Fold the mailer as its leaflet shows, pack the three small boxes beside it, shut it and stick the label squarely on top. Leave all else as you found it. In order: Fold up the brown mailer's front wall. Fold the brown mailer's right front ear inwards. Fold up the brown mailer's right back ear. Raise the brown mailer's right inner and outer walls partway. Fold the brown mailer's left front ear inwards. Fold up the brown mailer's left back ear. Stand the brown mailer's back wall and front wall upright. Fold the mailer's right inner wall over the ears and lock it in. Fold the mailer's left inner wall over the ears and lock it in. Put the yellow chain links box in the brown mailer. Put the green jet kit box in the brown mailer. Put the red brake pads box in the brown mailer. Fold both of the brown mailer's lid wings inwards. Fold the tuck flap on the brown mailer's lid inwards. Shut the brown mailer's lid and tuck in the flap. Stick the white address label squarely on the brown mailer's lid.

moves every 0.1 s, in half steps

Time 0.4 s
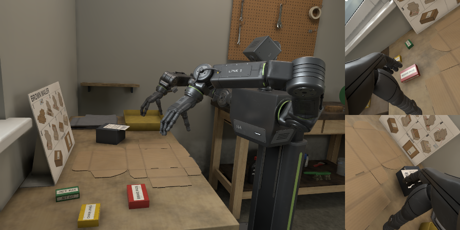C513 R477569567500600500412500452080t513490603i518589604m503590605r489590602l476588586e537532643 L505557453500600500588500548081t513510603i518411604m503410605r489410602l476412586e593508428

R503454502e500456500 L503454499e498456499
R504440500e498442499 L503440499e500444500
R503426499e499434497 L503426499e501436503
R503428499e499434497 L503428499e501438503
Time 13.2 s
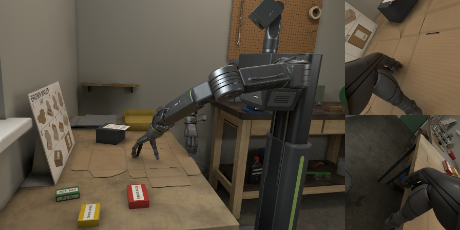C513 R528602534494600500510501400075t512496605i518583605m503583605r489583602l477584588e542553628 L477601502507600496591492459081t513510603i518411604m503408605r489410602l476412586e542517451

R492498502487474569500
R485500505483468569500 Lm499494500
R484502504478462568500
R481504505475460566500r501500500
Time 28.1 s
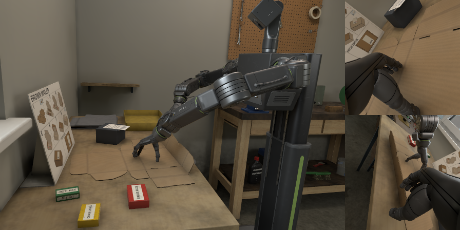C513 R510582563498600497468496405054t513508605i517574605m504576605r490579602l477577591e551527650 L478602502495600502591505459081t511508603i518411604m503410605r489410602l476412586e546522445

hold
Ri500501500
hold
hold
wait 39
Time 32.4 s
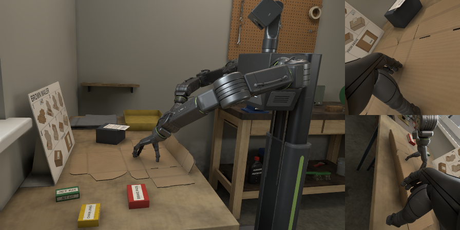C513 R510583563499600497467496406064t512501605i518578605m504577605r490578602l477577591e552526651 L478602502495600502591505459081t511508603i518411604m503410605r489410602l476412586e546521445

R515518470500484516500t500499500i500502500m500502500r500501500l500503499
R531536439500468535500t500498500i500503500m500503500r500502500l499504498
R542552413501452549500t500497500r500503500
R543558400500448556500i500502500m500502500e476576454
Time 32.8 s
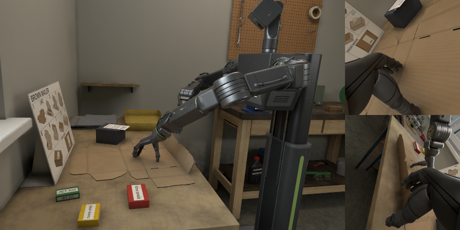C513 R514588555483598496483493402069t512498604i518580605m504580605r490581602l477579590e550531649 L478602502495600502591505459081t511508603i518411604m503410605r489410602l476412586e546521445

R537560394501446558500t500498500i500502500m500503500r500503500l500504498
R526560392499446557500t500498500i500502500
R508550407498454550500i500502500
R488536426499462537500
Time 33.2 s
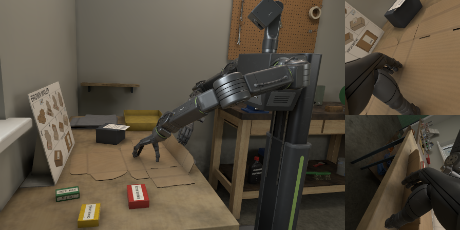C513 R516596540458590487512492401074t512496604i518583605m504583605r490583602l477580590e547544640 L478602502495600502591505459081t511508603i518411604m503410605r489410602l476412586e546522445

R465512449505476512500
R450488463507488488500
R442476473512496472500
R441476477511498465500
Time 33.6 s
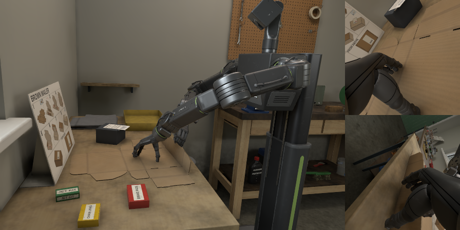C513 R509596534462592488520495402074t512496604i518583605m504583605r490583602l479580589e539544633 L478602502495600502591505459081t511508603i518411604m503410605r489410602l476412586e546522445

R445486479512500463500l498503499
R447494480512500463500
R451502481511500465500l496504498
R453510482510500467500l496504498
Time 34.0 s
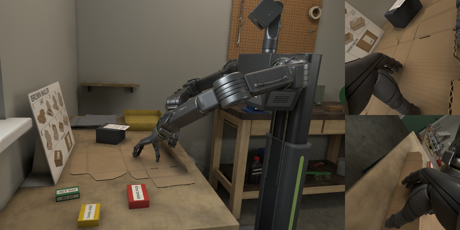C513 R502595532480598493520497402074t512496604i518583605m504583605r492582602l477583589e531541625 L478602502495600502591505459081t511508603i518411604m503410605r489410602l476412586e546522445

R456520484509502468500r498501500l499502499
R464520486509504473500t500503500i500496500m500496500r497499500l500497501
R487490490505514484500t500505500i500494500m500494500r497496500l501495502
R514456496501524494500i500494500r496496500
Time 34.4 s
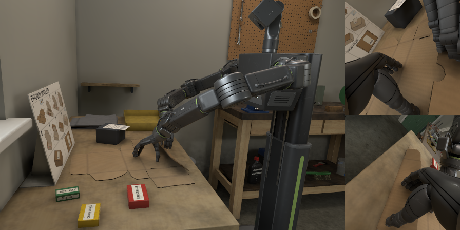C513 R499596530493600497518498402066t512499605i518578605m504579605r493580602l477577591e527541619 L478602502495600502591506459081t511507603i518411604m503410605r489410602l476412586e546522445

R540430507499536502500t500504501m499498501
R559420518495540504500t501517500i500491500m499495500r497496500l500499500e523466564
R551434520484546500500t502532497i500484500m500491500e532476565 Le506520497
R530456515475550492500t502535493i500482499m500489499r499496500l499499500
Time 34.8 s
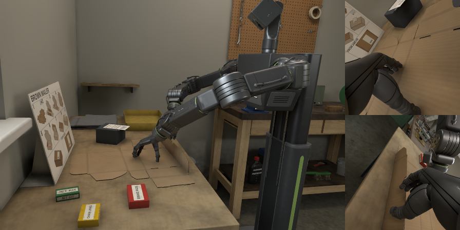C513 R505585532491599495497494400033t514522604i518566605m503571605r489575602l478573592e529537626 L478602502495600502591505459081t512508603i518411604m503410605r489410602l476412586e546521445

R509476508465552484500t499491499i500503500m500499500l499500500
R498488503462552482500t499483501i500505500m500498500r500493500l499498500
R496490502460552481500t499480502i500508500m500501500r500497500l499501499
R496492502460552481500t500495500i500499500m500497500r500496500l499498499
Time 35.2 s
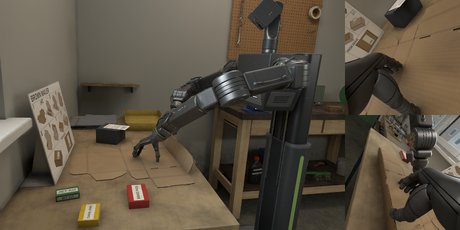C513 R506582532497597477468477408044t513512604i518569605m503569605r489570602l478569593e536539633 L478602502495600502591505459081t511508603i518411604m503410605r489410602l476412586e546520445

R496492502460552481500i500499500
R495494501459554483500t500503500i500497500r500497500l500503499
R495496501459554483500t500505500r500497500l500499499
R496496500459554483500t501516498i500492499m500497500r500495500l500495499
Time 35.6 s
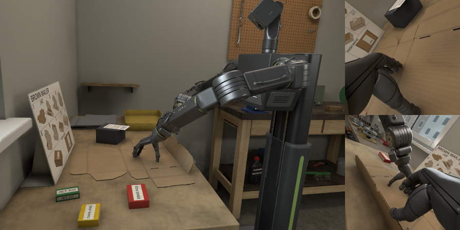C513 R505581532497592460445465424040t513514604i518566605m503567605r489567602l477570592e544545637 L478602502495600502591505459081t511508603i518411604m503410605r489410602l476412586e546520445

R497502501460552481500t500503500i500496500m500496500l500497499
R500508500458552480500t500509499i500494500r500495500l500495500
R501512503458554480500t499497501i500500501m500499500r500498500l500497500
R502514504462552482500t500501500i500499500m500499500r500498500l500496500
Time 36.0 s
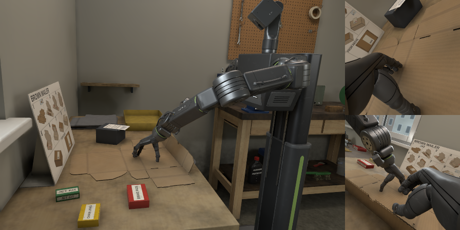C513 R504582531491580440421458455027t513522604i518560605m503563605r489562602l477563592e556557636 L478602502495600502591505459081t511508603i518411604m503410605r489410602l476412586e546520445

R501512505472540488500t501515496i500491498m500494499
Rt500497501i500499500m500499501
Rm500498500
Rm500500501
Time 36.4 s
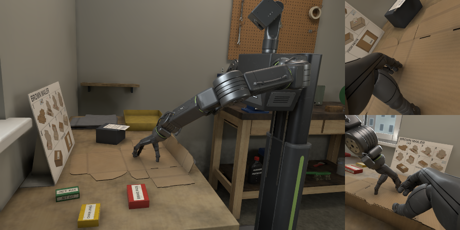C513 R504583532486574435415458470026t513521604i518559605m503560605r489561602l477562591e567566633 L478602502495600502591505459081t511508603i518411604m503410605r489410602l476412586e546520445

R501502498
Ri500501500
hold
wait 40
R501518498497500505500t500503500i500499500m500499500r500497500l500497500
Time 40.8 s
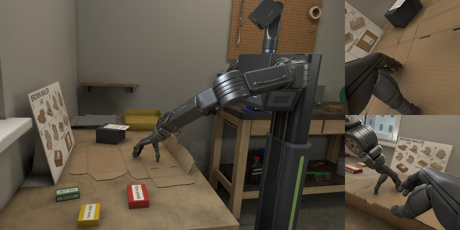C513 R504583532485574435415457470028t513519605i518560605m503560606r489561602l477562591e568566632 L478602502495600502591505459081t511508603i518411604m503410605r489410602l476412586e546520445

R503538499496500511500t501509498i500496499m500497499r500494500l500495500
R504556500493500517500t500505500i500495500m500495500r500496500
R504562500494500518500t500502500i500499500m500499500r500495500l500496500
R505548499496500514500t500507498i500497499m500498499l500497500
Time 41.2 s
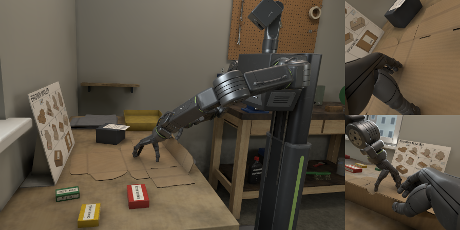C513 R505590532480571432418450472019t513524604i518556605m504556605r489555602l477556592e574569630 L478602502495600502591505459081t511508603i518411604m503410605r489410602l476412586e546520445

R504532498t500508498i500496499m500498499r500496500l500496500
Rt500508498m500497499
Rt499499502i500499501m500497501r500496500l500496500
Rt499498502i500499501m500497501r500495500l500496500
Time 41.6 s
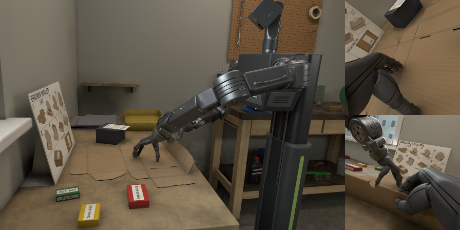C513 R505593532478570432420448472010t513530604i518553605m504553605r489550602l477552592e577571629 L478602502495600502591505459081t511508603i518411604m503410605r489410602l476412586e546520445

Rt500499502i500498501m500496501r500495500l500496500 L504516498
Rt500503500i500496500m500495500r500495500l500496500 L504500498
Rt500505500i500495500m500495500r500495500l500496500 L504484498
Rt500505500i500495500m500494500r500496500l500496500 L503480499
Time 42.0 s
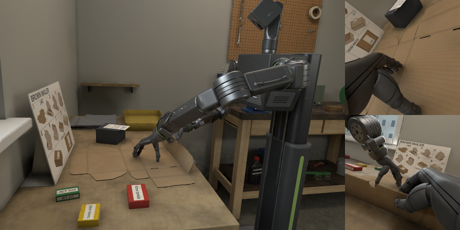C513 R505593532478570432419448472003t513532605i518549605m504548605r489544602l477547592e577571629 L478602502495600503591506459081t514507603i518411604m503410605r489410602l476412586e546521444

R504498498500502500500t500499500i500495500m500495500l500496500
R510498494499504502500t500499500i500495500m500495500r500499500 L504486498501500503500t498502501
R518498490499508502500t501506498i500498499m500499499l500497500 L503494495t497503500
R524498484500510500500t502517494i499495497m500499498r501498499 L503498490498500499500t497503500
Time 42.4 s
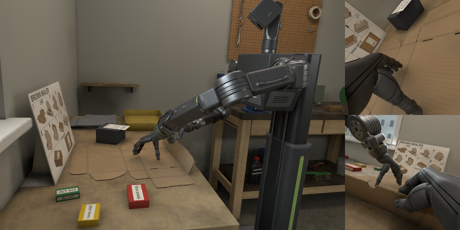C513 R506593531476570432419447474000t513532605i518545605m503544606r489543602l477543592e579572627 L478600502493600503591508459081t513509604i518411604m503410605r489410602l476412586e547520443

R526498483500510500500t503524490i499492496m500497498r501497499 L503498490
R527498481500510500500t503524489i499490495m500495497r501496498 L503498490499500497500t500501500
R526500483500510500500t502522490i500489495l501498499 L505498491t500501500
R522500485500510500500m501494497 L503498490499500497500
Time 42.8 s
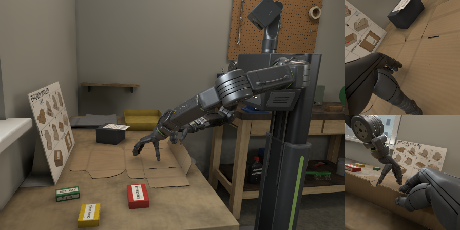C513 R510593528473570434418447478000t513535604i518546605m503544605r490543602l477542592e586576622 L479600500494600503591506459081t513510603i518411604m503410605r489410602l476412586e547519442

R516500489500508500500t501516493i500491496m501496498r500498499l500499500 L503500490
R510500492500506500500t500506498i499497499m500499500r500499500l499500500 L504508493
Rt499500500i499501500m499501500r500501500l500501500 L505520496501500503500
Rt500499500i499502500m499502500r500502500l500502500 L504528498
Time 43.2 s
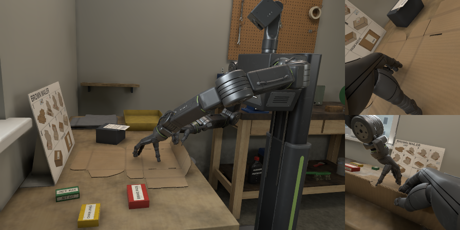C513 R511593527471570435417448481000t513533605i518546605m503545605r490543602l477542592e590578619 L479601499495600503591506459081t513511603i518411604m503410605r489410602l476412586e547519442

R503500499t500499500i499502500m500502500r500503500l500503500 L503532499502500504500
Rt500498500i499502500m500503500r500503500l500504500 L503524499
R503498499t500499499m500502500l500502500 L503518499501500503500
R506484501t500493500i500507500m500508500r500509500l500509500 L504518498t501498501
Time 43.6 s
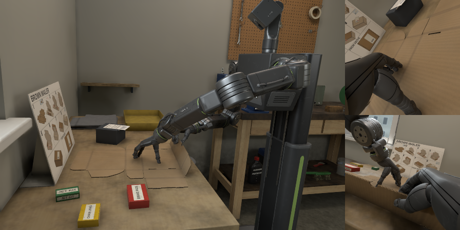C513 R511593527471570435417447481005t513531604i517549605m503548605r490547602l477546592e590578618 L479603499494600503591506459081t511512602i518411604m503410605r489410602l476412586e548522442

R511468502t500487500i501513500m500512500r500511500l500512500
R517452503t500488500i501511500m500512500l499514500 Lt502497501
R519448507502498501500t500499500i501499500m501500500r500502500l500504500
R517458522513486501500t500497500i500501500m500502500r500504500l500505500 Lt503496501
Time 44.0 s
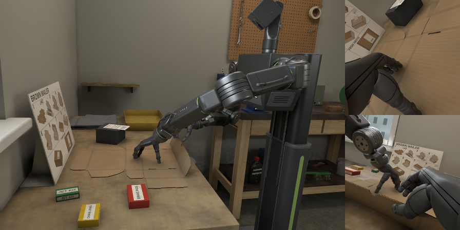C513 R513586528471570435417447480023t513522604i518558605m503557605r490556602l477559592e590577620 L479603499495600502591506459081t511513602i518411604m503410605r489410602l476412586e547521443

R513474540528474500500m500502500r500505500 Lt503495502
R509488556542462499500t500491500i500509500m500509500r500510500l500509500
R505494566548458498500t500498500i500501500m500501500r500502500l500502500 Lt503495502
R504494568549456499500t500495500i500505500m500505500r500505500l500505500
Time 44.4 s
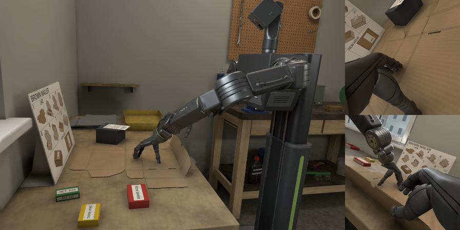C513 R515584536482582446423454456033t513516605i518562605m503562605r490563602l477565592e576566635 L479603499495600502591505459081t511512602i518411604m503410605r489410602l476412586e547521443

R504494568549456499500t500498500i500502500m500501500r500501500l500501500 Lt504494502
R503494567551454500500t500492500i500508500m500508500r500507500l500507500
R503494567552454498500t500498500i500501500m500501500r500501500l500501500
R501492566552454498500t500494500i500505500m500506500r500506500l500506500 Lt504493502
